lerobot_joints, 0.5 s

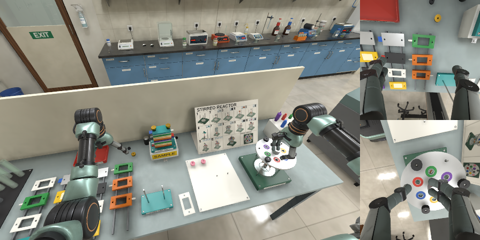R joints 5 65 91 65 -95 8, 430 -554 225, 0 -1 -100, 99 -13 0, 33, tips 0 -26 146, 12 24 147, -12 24 147. L joints 39 -2 73 -2 -112 91, 603 217 203, 0 0 -100, 0 -100 0, 126, tips 0 75 145, 12 -74 147, -12 -74 147. Torso joints 813. Base. Head -12 42. Camera 136 -20 795, 72 -16 -67, -21 -98 0
{"right_j1.pos": 4.7, "right_j2.pos": 65.3, "right_j3.pos": 91.2, "right_j4.pos": 64.9, "right_j5.pos": -94.9, "right_j6.pos": 8.5, "right_grip.pos": 26, "right_thumb_x.pos": 0.0, "right_thumb_y.pos": -25.5, "right_thumb_z.pos": 145.8, "right_index_x.pos": 11.5, "right_index_y.pos": 24.3, "right_index_z.pos": 147.0, "right_middle_x.pos": -11.5, "right_middle_y.pos": 24.0, "right_middle_z.pos": 146.9, "left_j1.pos": 39.2, "left_j2.pos": -2.4, "left_j3.pos": 73.0, "left_j4.pos": -1.9, "left_j5.pos": -111.8, "left_j6.pos": 90.8, "left_grip.pos": 100, "left_thumb_x.pos": 0.0, "left_thumb_y.pos": 75.1, "left_thumb_z.pos": 145.4, "left_index_x.pos": 11.5, "left_index_y.pos": -74.1, "left_index_z.pos": 146.5, "left_middle_x.pos": -11.5, "left_middle_y.pos": -74.1, "left_middle_z.pos": 146.5, "t1.pos": 812.9, "forward.pos": 0.0, "left.pos": 0.0, "turn_left.pos": 0.0, "pan.pos": -12.4, "tilt.pos": 42.2}

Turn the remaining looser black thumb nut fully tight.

{"right_j1.pos": 3.6, "right_j2.pos": 62.3, "right_j3.pos": 95.9, "right_j4.pos": 62.5, "right_j5.pos": -95.9, "right_j6.pos": -34.0, "right_grip.pos": 26, "right_thumb_x.pos": 0.0, "right_thumb_y.pos": -25.6, "right_thumb_z.pos": 145.7, "right_index_x.pos": 11.5, "right_index_y.pos": 23.9, "right_index_z.pos": 147.0, "right_middle_x.pos": -11.5, "right_middle_y.pos": 24.8, "right_middle_z.pos": 146.8, "left_j1.pos": 39.2, "left_j2.pos": -2.4, "left_j3.pos": 73.0, "left_j4.pos": -1.9, "left_j5.pos": -111.8, "left_j6.pos": 90.8, "left_grip.pos": 100, "left_thumb_x.pos": 0.0, "left_thumb_y.pos": 75.2, "left_thumb_z.pos": 145.4, "left_index_x.pos": 11.5, "left_index_y.pos": -74.1, "left_index_z.pos": 146.5, "left_middle_x.pos": -11.5, "left_middle_y.pos": -74.1, "left_middle_z.pos": 146.5, "t1.pos": 812.9, "forward.pos": 0.0, "left.pos": 0.1, "turn_left.pos": 0.0, "pan.pos": -12.4, "tilt.pos": 42.2}
